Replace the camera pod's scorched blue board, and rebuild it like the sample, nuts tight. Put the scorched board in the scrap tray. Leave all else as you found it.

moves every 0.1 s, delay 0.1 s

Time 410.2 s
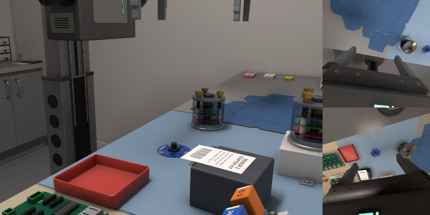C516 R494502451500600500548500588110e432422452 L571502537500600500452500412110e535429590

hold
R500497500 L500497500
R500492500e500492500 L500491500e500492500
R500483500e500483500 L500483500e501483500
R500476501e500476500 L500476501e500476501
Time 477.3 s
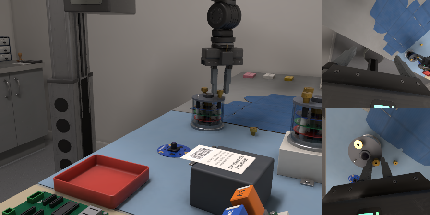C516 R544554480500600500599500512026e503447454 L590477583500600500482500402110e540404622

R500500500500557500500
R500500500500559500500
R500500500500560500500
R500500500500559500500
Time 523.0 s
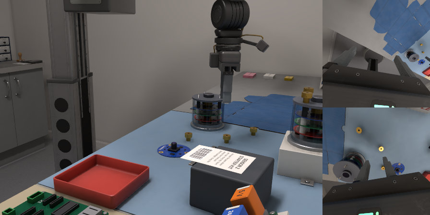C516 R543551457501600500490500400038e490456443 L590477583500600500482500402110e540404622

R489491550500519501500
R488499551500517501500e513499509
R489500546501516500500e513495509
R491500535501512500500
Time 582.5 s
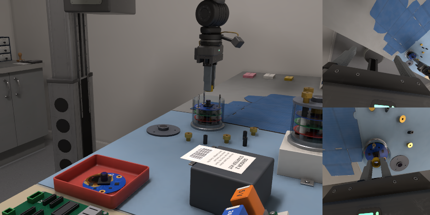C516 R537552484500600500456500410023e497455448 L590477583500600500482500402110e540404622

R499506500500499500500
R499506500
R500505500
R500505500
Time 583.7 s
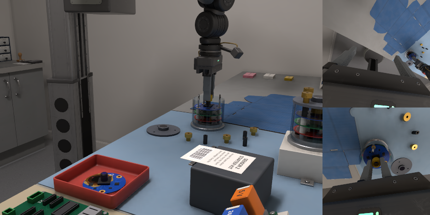C516 R537559484500600500457500410023e497460449 L590477583500600500482500402110e540404622

R500506500
R500506500
R500506500
R500504500
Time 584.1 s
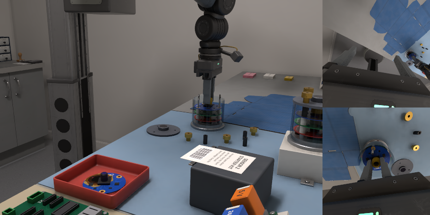C516 R537562484500600500457500410023e497461450 L590477583500600500482500402110e540404622

hold
hold
R500500500500500500510
R500500500500500500509
hold
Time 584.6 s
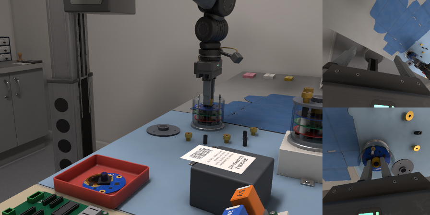C516 R537563484500600500457500410025e497462450 L590477583500600500482500402110e540404622

hold
R500496501
R500489501
R500480500
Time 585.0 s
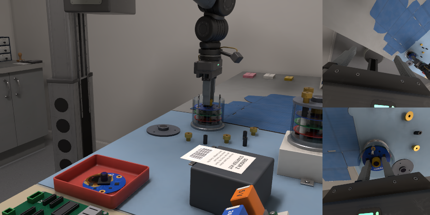C516 R537562484500600500457500410032e497462450 L590477583500600500482500402110e540404622

R500475499
R503478492500502500500
R509485480500504500500
R516493466500505500500
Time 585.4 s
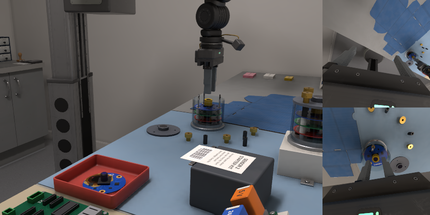C516 R537553482500600500456500410032e496457448 L590477583500600500482500402110e540404622

R522498455500506500500
R524500450500507500500
R524500449500507500500e505497503
R524504450500508500500e510500508
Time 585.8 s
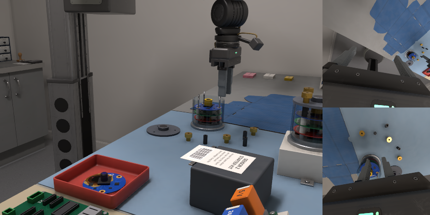C516 R546552464500600500448500415032e494455447 L590477582500600500482500402110e540404622

R524511452500508500500
R520523460499508500500
R514536471499508500500
R508539483499507499500
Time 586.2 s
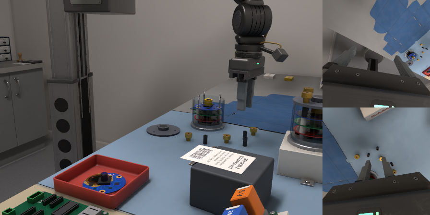C516 R555558446499600500438500421032e500459452 L590477583500600500482500402110e540404622

R503532492499505499500
R501519499
R500508501500501500500
hold
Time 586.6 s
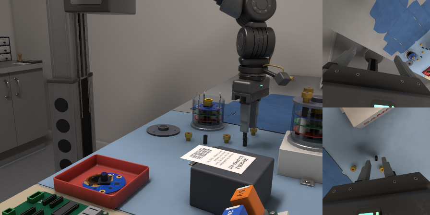C516 R556569442500600500434500425032e505469458 L590477582500600500482500402110e540404622

hold
hold
R500505500500500500486
R499510500
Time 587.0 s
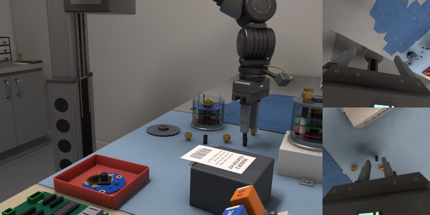C516 R556570442500600500434500425032e505469459 L590477583500600500482500402110e540404622

R499515501
R500517500
R501516501
R500513500
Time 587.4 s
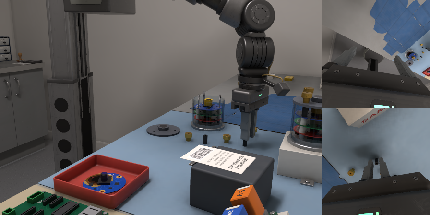C516 R556576443500600500434500425018e506474462 L590477583500600500482500402110e540404622

R500507500
hold
hold
hold
R500499500499500500490
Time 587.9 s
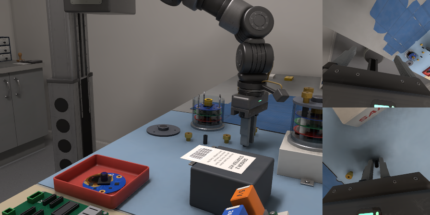C516 R556579443500600500434500425018e507477465 L590477583500600500482500402110e540404622

hold
hold
hold
hold
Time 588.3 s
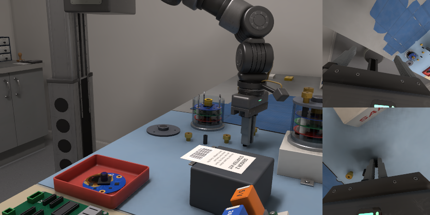C516 R556578443500600499434499425010e507477464 L590477583500600500482500402110e540404622

R500500500500500500497
R500497500
R500491500500498500500
R499479501500493500500
R498466502501485500500
R496456505501479500500
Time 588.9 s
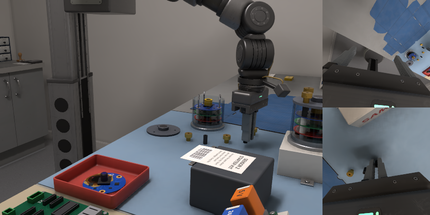C516 R556575443500600499437499423010e506473462 L590477583500600500482500402110e540404622

R494451509500474500500
R488455517500471500500
R482462526500469500500
R476474534500470501500
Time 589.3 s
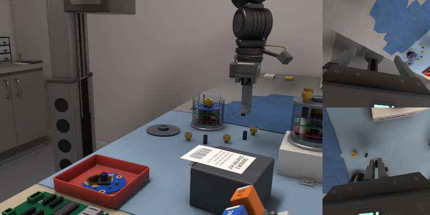C516 R554556446500600500467500406010e500457451 L590477583500600500482500402110e540404622

R473487540500473501500e487483488
R471497543501475501500e490490492
R470501544501477501500e493495495
R471501543501477500500e495496496
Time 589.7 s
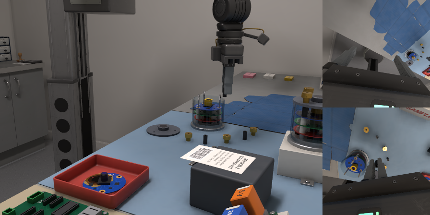C516 R543549461500600499506499400010e493449446 L590477583500600500482500402110e540404622

R472500541501478500500
R476500533500482501500
R483500524500487501500
R490501514500493501500
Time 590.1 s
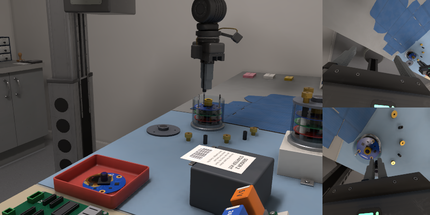C516 R532549478500600499536499407010e493448445 L590477583500600500482500402110e540404622

hold
hold
R500500500501500500500
hold
